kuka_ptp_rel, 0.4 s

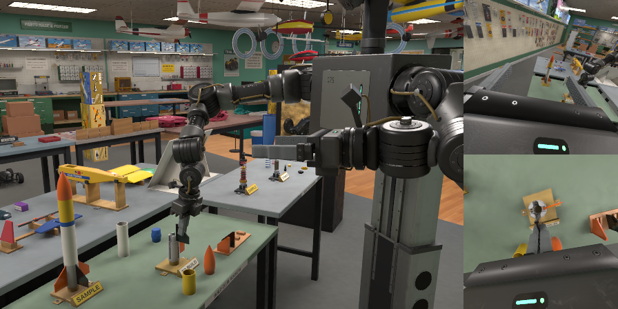R joints 82 28 -122 92 -60 -20 23, 522 -282 140, 15 -17 -97, -74 -67 0, 1. L joints 4 52 26 135 -51 0 -101, 477 315 539, 74 -67 -7, -67 -74 -4, 110. Torso joints 870. Base. Camera 747 910 668, -31 -93 -22, -95 32 0

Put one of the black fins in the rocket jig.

R: PTP_REL {A1 -0.01, A2 -0.92, A3 0.27, A4 -0.63, A5 -0.43, A6 0.15, A7 0.43}
R: GRIP(0.3)
L: PTP_REL {A1 -0.82, A2 0.04, A3 1.11, A4 0.27, A5 0.02, A6 0.52, A7 0.15}
SET_base({forward -0.4, left 0.0, turn_left -0.03})
